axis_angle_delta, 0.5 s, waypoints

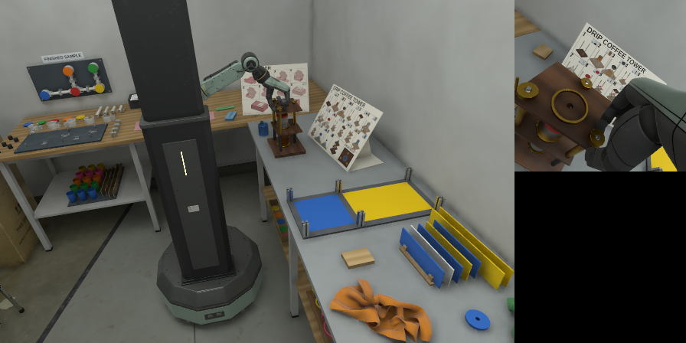R 86 -455 257, 0 0 -100, 1 -100 0, 18, tips 20 30 148, 20 82 150, 8 52 89, -13 48 79. Base. Camera -1389 -131 885, 83 -11 -54, -18 -98 -7

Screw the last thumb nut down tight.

position: 0.0 0.0 0.0; rotation: 0.04 -0.31 -0.95 0.2; gripper: 0.9; thumb: 0.0 0.6 0.0; index: 0.1 -0.8 0.0; middle: 0.0 0.0 0.0; ring: 0.0 0.0 0.0
base: 0.0 0.0 0.0
